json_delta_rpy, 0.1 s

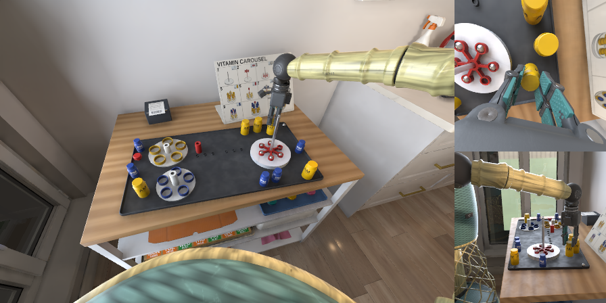R 834 15 893, 0 0 -100, 100 -4 0, 31. Camera 128 23 1372, 67 20 -71, 29 -96 0

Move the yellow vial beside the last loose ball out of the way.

{"arm": {"position": {"x": -0.1, "y": -0.2, "z": -3.5}, "grip": 0.19}}
